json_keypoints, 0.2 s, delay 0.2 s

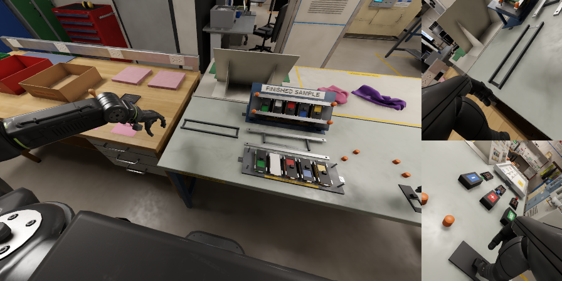R 452 -677 930, 0 0 -100, 5 -100 0, 14, tips 13 21 104, 12 58 105, 5 36 62, -9 34 55, -18 33 50. L 472 327 981, 0 0 -100, -94 35 0, 50, tips 12 -8 104, 20 -70 105, 6 -71 106, -8 -34 55, -18 -33 50. Base. Camera 126 16 1427, 60 14 -79, 22 -97 0
{"right": {"points": [452.6, -676.8, 1049.6, 451.6, -659.5, 929.6, 453.2, -693.7, 929.5], "thumb": [12.6, 20.6, 104.4], "index": [12.3, 58.4, 105.0], "middle": [5.2, 36.4, 61.9], "ring": [-8.6, 33.8, 55.5], "little": [-17.9, 32.6, 50.1]}, "left": {"points": [472.7, 327.7, 1101.2, 439.9, 339.4, 981.2, 505.1, 315.2, 981.2], "thumb": [12.3, -8.0, 104.1], "index": [19.9, -69.8, 105.4], "middle": [5.6, -70.5, 105.8], "ring": [-8.2, -34.0, 55.3], "little": [-18.3, -33.2, 50.1]}, "base": [0.0, 0.0, 0.000]}

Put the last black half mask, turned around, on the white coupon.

{"right": {"points": [448.5, -676.5, 1018.9, 447.5, -659.0, 899.0, 448.8, -693.5, 898.9], "thumb": [12.7, 20.6, 104.5], "index": [12.2, 58.5, 104.9], "middle": [4.9, 36.4, 61.8], "ring": [-8.7, 33.9, 54.7], "little": [-17.3, 32.5, 49.4]}, "left": {"points": [472.8, 327.7, 1101.2, 439.5, 339.4, 981.2, 505.5, 315.0, 981.1], "thumb": [12.2, -8.0, 104.0], "middle": [5.5, -70.3, 105.8], "ring": [-8.3, -33.8, 55.3], "little": [-18.1, -33.2, 49.8]}, "base": [0.1, -0.2, 0.000]}
